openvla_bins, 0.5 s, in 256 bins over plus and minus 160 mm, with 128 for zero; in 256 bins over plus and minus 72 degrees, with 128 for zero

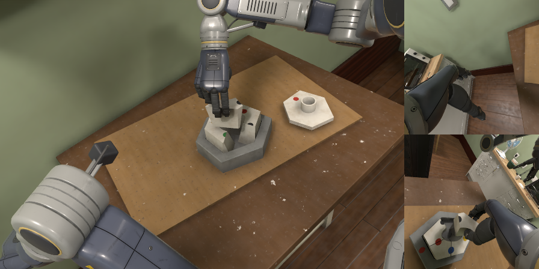R 51 -68 874, 14 68 72, -15 74 -66, 26, tips 15 25 124, 24 66 126, 6 65 125, -10 43 56, -22 42 51. L -204 185 544, 14 68 72, 93 15 -33, 96, tips 15 12 123, 21 -106 124, 4 -106 125, -13 -107 122, -28 -104 102. Base. Camera 755, -14 -68 -72

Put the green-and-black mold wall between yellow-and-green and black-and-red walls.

148 138 114 121 94 90 28 128 128 128 128 128 128 128 128 128 128 128 128 128 128 128 128 128 128 128 128 128 255 128 128 128 128 128 128 128 128 128 128 128 128 128 128 128 128 128 128
